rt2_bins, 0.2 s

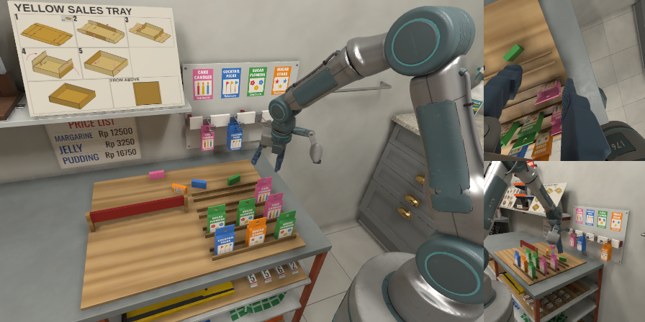R 576 30 956, 13 -12 -98, -73 -68 -1, 68. Base. Camera -17 554 1507, 69 -44 -57, -49 -87 7

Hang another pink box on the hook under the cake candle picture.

0 115 134 127 123 124 183 62 128 128 128
